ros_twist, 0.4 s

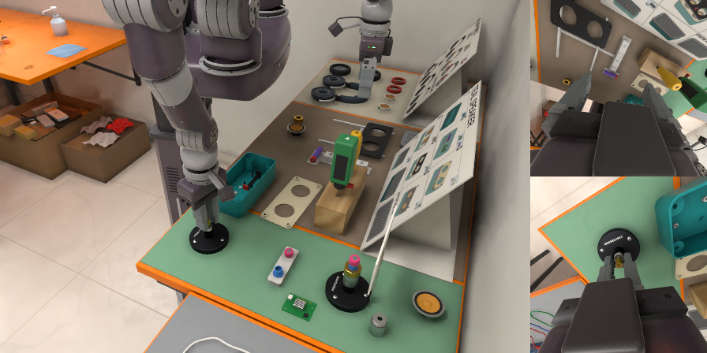R 42 -371 861, 0 0 -100, 48 88 0, 21. L 350 -17 1051, 0 0 -100, 0 -100 0, 94. Base. Camera 287 -953 1462, -15 77 -61, 98 20 0

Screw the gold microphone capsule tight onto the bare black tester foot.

right_twist: {linear: {x: 0.001, y: 0.000, z: -0.001}, angular: {x: 0.00, y: 0.02, z: 2.24}}
right_gripper: {position: 0.021}
left_twist: {linear: {x: 0.000, y: 0.000, z: 0.000}, angular: {x: 0.00, y: 0.00, z: 0.00}}
left_gripper: {position: 0.094}
cmd_vel: {linear: {x: 0.000, y: 0.000}, angular: {z: 0.000}}
